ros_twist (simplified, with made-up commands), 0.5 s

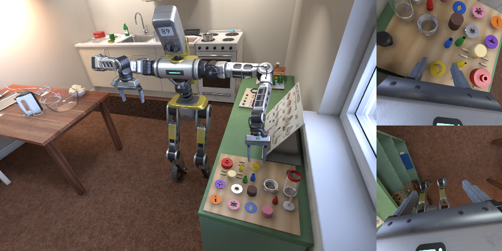R 373 -155 306, 0 0 -100, 0 -100 0, 110. L 445 529 68, 56 9 -82, 16 -99 0, 60. Base. Camera 1208 512 831, -74 -32 -59, -32 94 -10

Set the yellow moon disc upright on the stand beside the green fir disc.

right_twist: {linear: {x: 0.000, y: 0.000, z: 0.000}, angular: {x: 0.00, y: 0.00, z: 0.00}}
right_gripper: {position: 0.110}
left_twist: {linear: {x: -0.005, y: -0.009, z: -0.077}, angular: {x: 0.01, y: -0.01, z: 0.00}}
left_gripper: {position: 0.060}
cmd_vel: {linear: {x: 0.000, y: 0.000}, angular: {z: 0.000}}
